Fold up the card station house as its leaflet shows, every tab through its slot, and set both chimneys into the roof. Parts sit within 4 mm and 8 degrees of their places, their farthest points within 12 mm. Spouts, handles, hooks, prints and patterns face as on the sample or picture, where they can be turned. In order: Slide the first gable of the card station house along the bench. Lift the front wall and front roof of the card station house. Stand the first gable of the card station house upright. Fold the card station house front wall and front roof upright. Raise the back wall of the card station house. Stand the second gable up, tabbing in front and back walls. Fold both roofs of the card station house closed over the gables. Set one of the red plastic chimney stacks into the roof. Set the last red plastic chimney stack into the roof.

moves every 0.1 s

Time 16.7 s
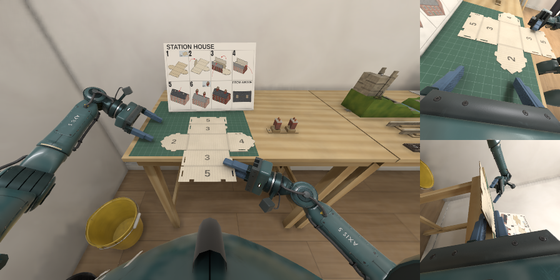C541 R512589318412500547500400500018e604603233 L447583359582558500500500400110e398571286 E500541

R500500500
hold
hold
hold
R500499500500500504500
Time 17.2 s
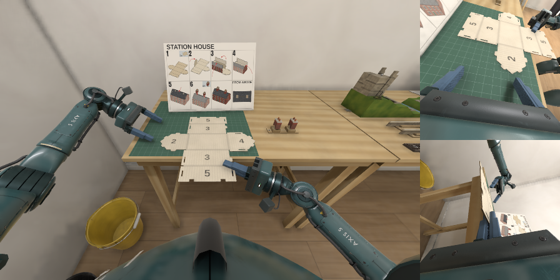C541 R512589318411500547500400500001e604603233 L447583359582558500500500400110e398571286 E500541

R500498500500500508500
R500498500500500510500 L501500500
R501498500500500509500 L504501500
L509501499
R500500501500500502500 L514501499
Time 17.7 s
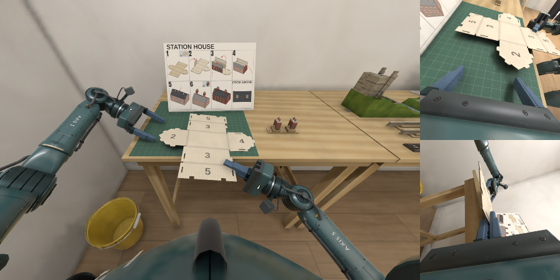C541 R512589318412488547514401500003e596608228 L450583358582558500500500400110e398571286 E500541

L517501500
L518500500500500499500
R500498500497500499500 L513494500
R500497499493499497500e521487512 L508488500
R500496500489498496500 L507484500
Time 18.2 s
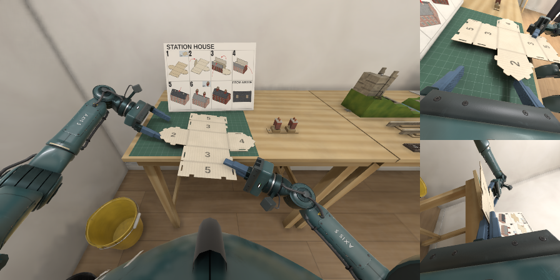C541 R512588318412493547511401507002e600606230 L457580359582557500500500400110e400572287 E500541

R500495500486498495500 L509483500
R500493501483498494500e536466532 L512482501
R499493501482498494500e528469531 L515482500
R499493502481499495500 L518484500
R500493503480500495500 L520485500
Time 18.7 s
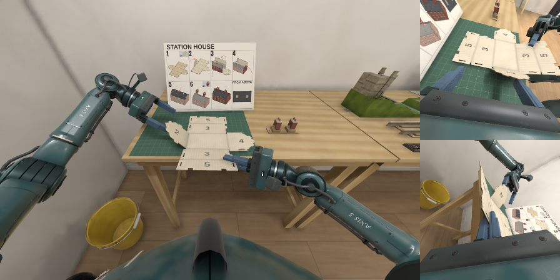C541 R512584319411515543502407537001e614592245 L464571359582557500500500400110e403569290 E500541

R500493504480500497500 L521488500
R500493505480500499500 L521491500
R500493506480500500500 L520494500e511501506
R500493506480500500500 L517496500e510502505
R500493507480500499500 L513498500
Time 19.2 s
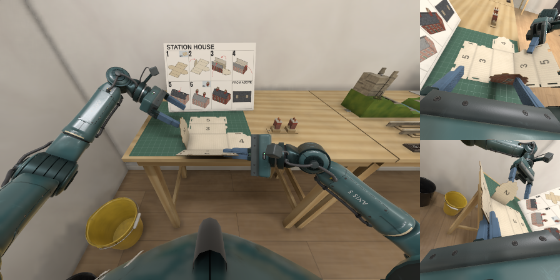C541 R512580322412530536500423564001e613590255 L474568359582557500500500400110e408569294 E500541

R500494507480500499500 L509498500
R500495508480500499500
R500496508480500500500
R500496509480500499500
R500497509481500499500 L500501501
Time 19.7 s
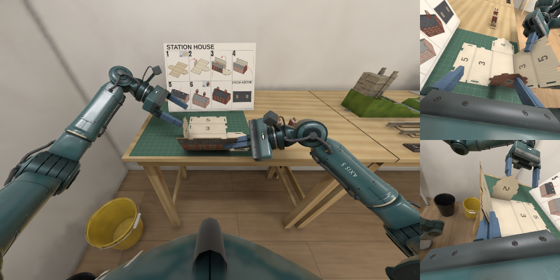C541 R512576326411540522500452587002e610586267 L476567359582557500500500400110e409568294 E500541

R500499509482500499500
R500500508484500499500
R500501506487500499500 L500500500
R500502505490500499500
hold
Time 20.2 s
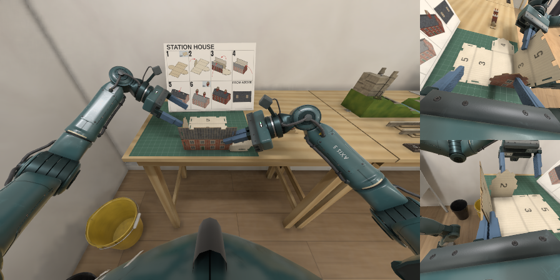C541 R512575330411545511500476597002e606583274 L476567359582557500500500400110e409568294 E500541

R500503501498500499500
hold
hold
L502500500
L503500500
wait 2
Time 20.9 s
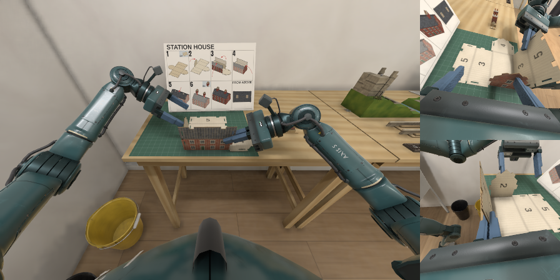C541 R512574330411545510500477597001e606583275 L477567359582557500500500400110e409569295 E500541

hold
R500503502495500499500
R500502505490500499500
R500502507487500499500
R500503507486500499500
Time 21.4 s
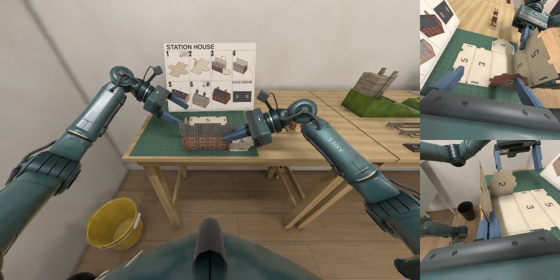C541 R512574332411546504500491600001e604582278 L477567359582557500500500400110e409569295 E500541

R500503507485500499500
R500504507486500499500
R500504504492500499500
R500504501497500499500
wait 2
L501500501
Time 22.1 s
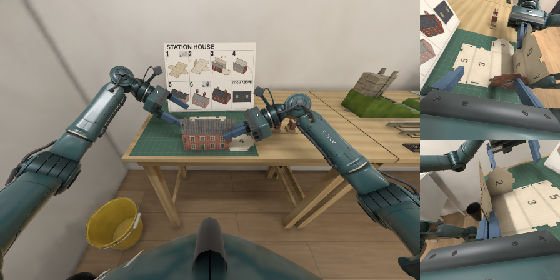C541 R512574334411546497500506600002e601580281 L477567359582557500500500400110e409569295 E500541

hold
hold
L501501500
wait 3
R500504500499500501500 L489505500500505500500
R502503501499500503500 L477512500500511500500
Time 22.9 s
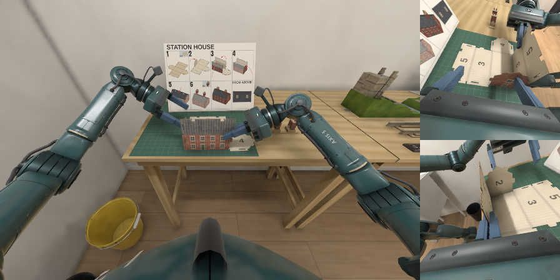C541 R512574334411546497500506600002e601581281 L475568358582557497497500400110e409568295 E500541

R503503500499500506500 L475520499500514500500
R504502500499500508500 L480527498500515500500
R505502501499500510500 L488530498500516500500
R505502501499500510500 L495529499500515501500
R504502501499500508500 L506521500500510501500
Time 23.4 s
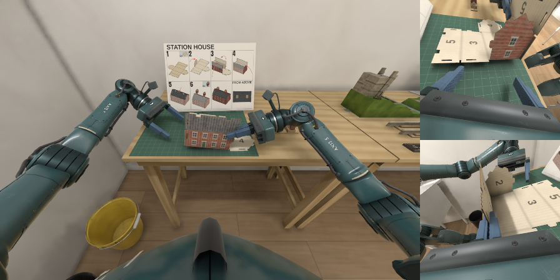C541 R514573334405532497499506600002e602585277 L467581358578557475469500405110e415566298 E500541

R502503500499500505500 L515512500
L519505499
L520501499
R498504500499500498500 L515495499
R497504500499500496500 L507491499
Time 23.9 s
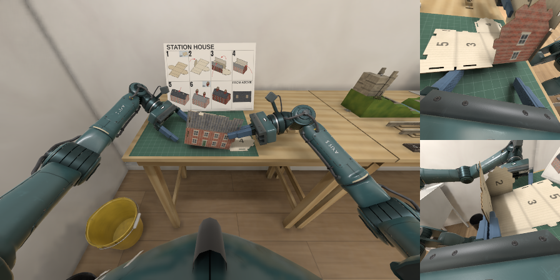C541 R515573334404528497498506600002e602586276 L475584357577558472466500406110e419567300 E500541

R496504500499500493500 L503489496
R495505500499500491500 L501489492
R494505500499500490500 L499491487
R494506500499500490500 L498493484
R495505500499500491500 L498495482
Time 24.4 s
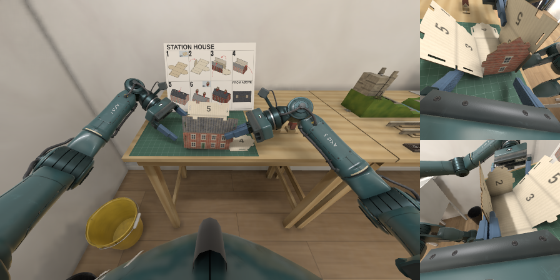C541 R513574334408540497500506600002e602582280 L475579353577558473467500406110e415568297 E500541

R497505500499500494500 L499495483500500499500
R498505500500500496500 L503494484500499499500
L508492486500496500500
L513493490500491501500
R500504501 L516495494500487501500
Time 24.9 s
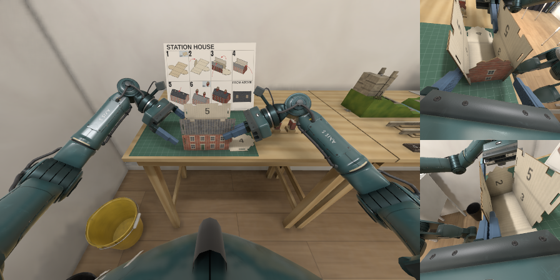C541 R512574334411546497500506600002e601580282 L478575345578558479474500403110e408573292 E500541

L517496496500485502500e494510491
L515497498500485503500
L512498500500487502500
L508499502500490501479
L504500502
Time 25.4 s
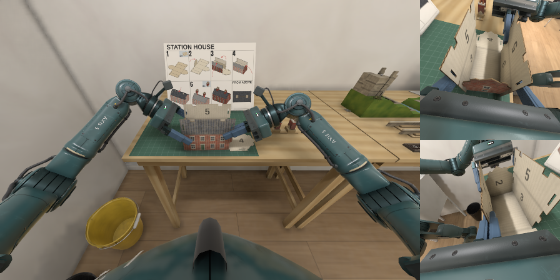C541 R512574334411546497499506600002e601580282 L485574344579561500500500400107e406576289 E500541

L501500502500499500500
hold
R500504501499501499500 L501500500500501500496
hold
hold
L501500500500500500519
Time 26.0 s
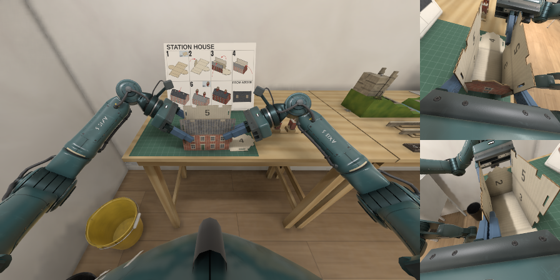C541 R512574334411546496499506600002e601580282 L485574345579562501501500400091e406576289 E500541

hold
L500501500
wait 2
R500504501
hold
L500500501
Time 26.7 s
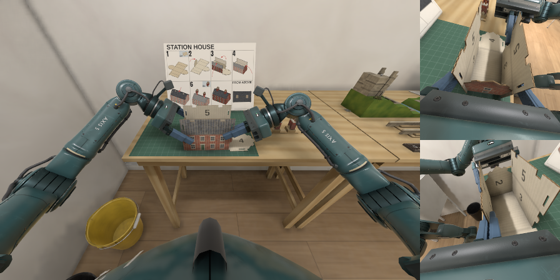C541 R512574334411546497499506600002e601580282 L485574344579562501501500400110e406576289 E500541

L493496501
L481488501
L473482502
L472482503
L477487509500500499500
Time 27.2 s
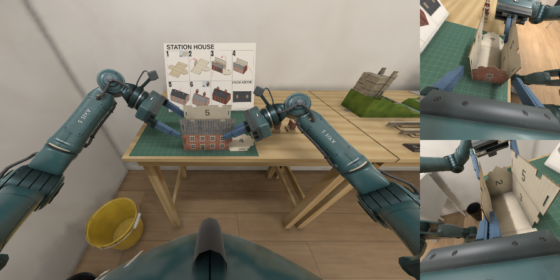C541 R512574334411546497500506600002e601580282 L474567345579561501501500400110e401572288 E500541

R500504500500500499500 L484493519500500498500
R500504500501500499500 L493500526500500497500
L502504528500500497500
L508505523500500498500
L510503515
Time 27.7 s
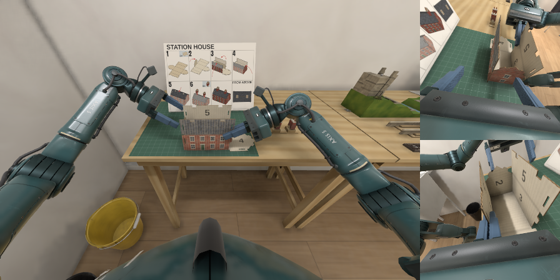C541 R512574334411546497499505600002e601580281 L473567357582558500500500400110e406569293 E500541

L510502508
L508501503
L506501501
L505500500
L503500500
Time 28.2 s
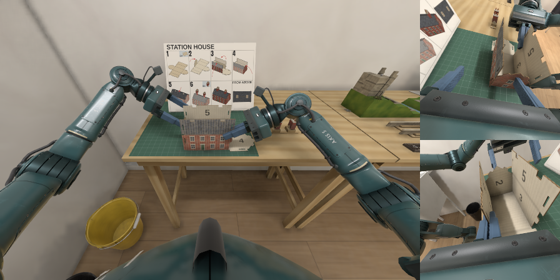C541 R512574334411546497499505600002e602580281 L477567359582558500501500400110e409569295 E500541

L502500500
hold
hold
R500504501499500499500 L494499495
R500504501498500499500 L487497489500500501500
L485496483500500502500
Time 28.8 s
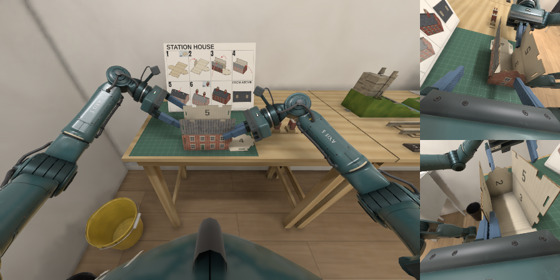C541 R512574334411546497499506600002e601580282 L474567356581558500500500400110e407569293 E500541

L489496479500500502500
L495498476500500503500
L502501476
L512505484
L519510492
